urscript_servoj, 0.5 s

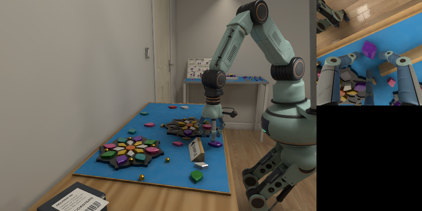R joints -43 35 103 -10 37 14, 343 345 52, 0 -1 -100, 80 60 -1, 51, tips 0 -34 147, 29 17 147, -29 17 147. Torso joints 260. Base. Camera 359 1228 433, 24 -94 -26, -97 -24 -3
servoj([-0.7526, 0.6092, 1.7917, -0.1731, 0.6446, 0.2424])
rq_move(163)
set_thumb([0.000, -0.034, 0.147])
set_index([0.029, 0.017, 0.147])
set_middle([-0.029, 0.017, 0.147])
set_torso([0.260])
set_base([0.000, 0.000, 0.0000])

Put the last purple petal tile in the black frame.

servoj([-0.7536, 0.6405, 1.7933, -0.1799, 0.6125, 0.2524])
rq_move(158)
set_thumb([0.000, -0.035, 0.147])
set_index([0.030, 0.018, 0.147])
set_middle([-0.031, 0.017, 0.147])
